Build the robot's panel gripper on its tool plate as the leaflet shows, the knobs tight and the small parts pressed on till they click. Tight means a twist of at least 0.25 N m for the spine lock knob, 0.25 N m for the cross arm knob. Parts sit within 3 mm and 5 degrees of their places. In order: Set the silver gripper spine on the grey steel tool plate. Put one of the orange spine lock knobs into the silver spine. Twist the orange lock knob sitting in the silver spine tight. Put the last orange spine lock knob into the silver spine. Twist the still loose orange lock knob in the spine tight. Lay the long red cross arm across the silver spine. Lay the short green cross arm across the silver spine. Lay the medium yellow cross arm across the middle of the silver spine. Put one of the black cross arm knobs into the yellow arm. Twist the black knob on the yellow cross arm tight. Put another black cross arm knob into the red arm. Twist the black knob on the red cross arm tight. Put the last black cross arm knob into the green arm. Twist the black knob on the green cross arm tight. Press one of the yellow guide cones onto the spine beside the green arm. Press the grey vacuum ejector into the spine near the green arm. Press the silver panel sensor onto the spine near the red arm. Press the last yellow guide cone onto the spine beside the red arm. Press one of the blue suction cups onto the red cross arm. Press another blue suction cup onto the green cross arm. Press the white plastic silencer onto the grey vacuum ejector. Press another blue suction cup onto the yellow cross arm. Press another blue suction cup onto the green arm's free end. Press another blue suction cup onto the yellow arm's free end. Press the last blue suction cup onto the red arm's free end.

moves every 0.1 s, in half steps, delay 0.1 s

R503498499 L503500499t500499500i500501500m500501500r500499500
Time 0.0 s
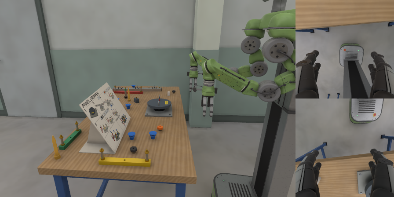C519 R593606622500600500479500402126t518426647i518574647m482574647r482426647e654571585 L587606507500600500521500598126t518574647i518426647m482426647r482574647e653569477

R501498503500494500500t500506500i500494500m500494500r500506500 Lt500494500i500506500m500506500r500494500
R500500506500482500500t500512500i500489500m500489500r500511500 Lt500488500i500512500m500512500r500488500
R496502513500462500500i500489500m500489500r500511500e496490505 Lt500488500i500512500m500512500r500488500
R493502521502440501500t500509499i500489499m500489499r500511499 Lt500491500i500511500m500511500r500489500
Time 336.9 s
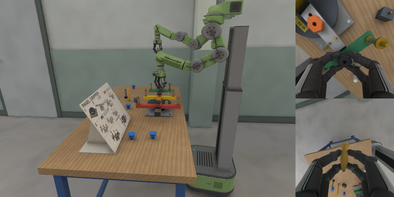C519 R528549778500600500595500467011t519487647i518513647m482506644r482494644e585506728 L527606632500600500440500580017t519516646i518483646m482489644r482512645e595555596

Ri501485494 L497498491500628500500i501526487m501516492r501482491
Ri501485494 L496498492500628500500
Ri501485494 L495498494500626500500
Ri501485494 L495496494501626503500
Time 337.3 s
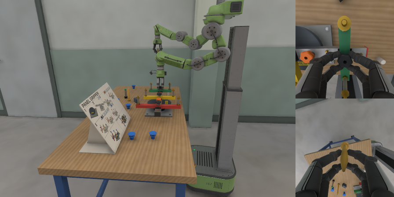C519 R528549777500600500595500467011t519487647i518513647m482506644r482494644e585506728 L527606631500600500525500597017t520516646i518484645m482490644r482512645e595551596

Ri501485494 L497496495502618501500t498483492i501526487m501516492r501481490
Ri501485494 L497498497500576500500
Ri501485494 L497496497500530500500i501526488m501515493r501481491
Ri501485494 L499496497499506502500t499482492i501526487m501516492r501481491
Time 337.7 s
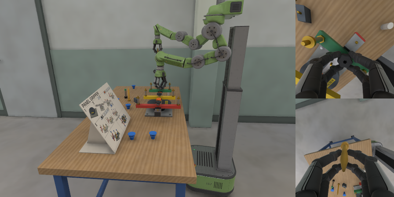C519 R528549777500600500595500467011t519487647i518513647m482506644r482494644e585506728 L526606631501600500585499553017t519517646i518484645m482490644r482512644e595548596

Ri501485494 Lt499481491i501527486m501517492r501479490
Ri501485494
Ri501485494 Lt499485494i501521491m501513494r501484493
Ri501485494 Lt500495498i500508497m500504498r500494498
Ri501485494 Lt500501500i500499500m500499500r500501500
Ri501485494 L499498497500494500500t500501500i500499500m500499500r500501500
Ri501485494 L499498497500484500500t500502500i500499500m500498500r500501500
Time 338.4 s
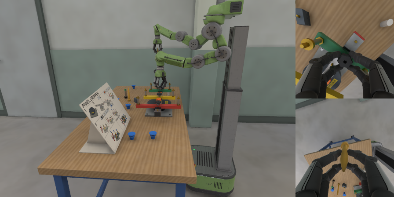C519 R528549777500600500595500467011t519487647i518513647m482506644r482494644e585506728 L526606631500600500587500550020t520518646i518482646m482489644r482513645e595548596

Ri501485494 L499498497500446500500t500502500i500498500m500498500r500502500
Ri501485494 L499498497500404500500t499504500i500495500m500492500r500507500
Ri501485494 L500498500500380500500t499505500i500494500m500488501r500510501
Ri501485494 L500498500500374500500i500496501m500488502r500511501
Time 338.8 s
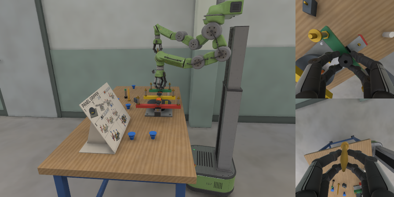C519 R528549777500600500595500467011t519487647i518513647m482506644r482494644e585506728 L526606630500600500564500576026t519522646i518480646m482486645r482516645e595549596

Ri501485494 L501498498498374499500m500493502r500509501
Ri501485494 L503500497498376499500t500499500r500503501
Ri501485494 L503498499500378500500r500499500
Ri501485494 L503498497500376500500r500498500
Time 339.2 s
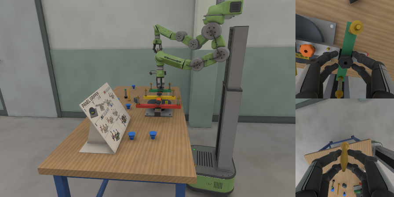C519 R528549777500600500595500467011t519487647i518513647m482506644r482494644e585506728 L526606631500600500482500598034t519526646i518476647m482475647r482527646e594553596

Ri501485494 L501498496500376500500
Ri501485494 L501500498500378500500
Ri501485494 L501500498500378500500
Ri501485494 L503500499500376500500
